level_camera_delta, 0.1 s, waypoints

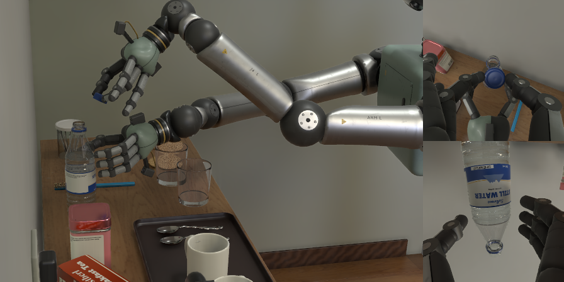R -235 567 1415, -82 18 -55, 56 0 -83, 73, tips 0 -46 145, 23 44 146, 0 44 146, -23 44 146. L -213 430 1433, -64 64 -42, -54 1 84, 26, tips 0 25 145, 23 -80 144, 0 -19 146, -23 -80 144. Camera 700, 1 35 94, 100 -3 0

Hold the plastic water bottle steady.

R482520488499499501492t500501500i500494500m500494500r500494500 L498508498500500500485t500493498i500500500m500512496r500500500
